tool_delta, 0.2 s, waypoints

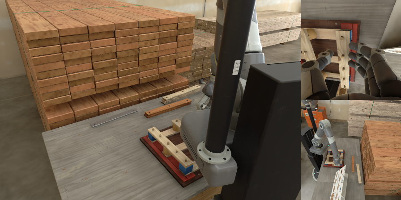R 300 607 970, -10 99 -7, 86 12 50, 44, tips 0 -65 176, 30 2 172, 0 2 172, -30 2 172. Base. Camera 701, 0 48 88, 100 0 0

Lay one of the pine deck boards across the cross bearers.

R527489471501502513501t500500500i500501500m500501500r500501500 B500500500
